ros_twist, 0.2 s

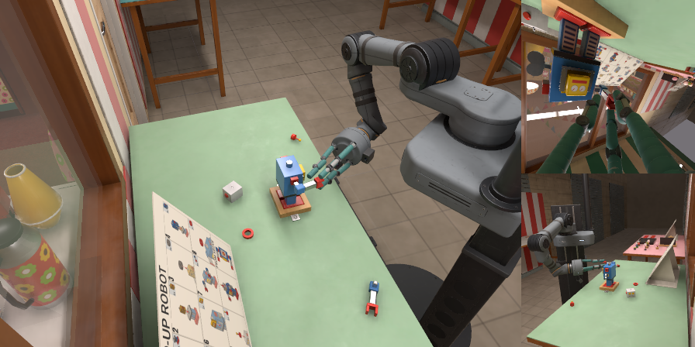R 329 231 134, -8 100 2, -51 -2 -86, 30. Base. Camera -81 849 881, 51 -49 -71, -72 -70 -3

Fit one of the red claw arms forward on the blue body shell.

twist: {linear: {x: -0.003, y: 0.012, z: -0.005}, angular: {x: -0.03, y: 0.01, z: -0.11}}
gripper: {position: 0.001}
cmd_vel: {linear: {x: 0.000, y: 0.000}, angular: {z: 0.00}}
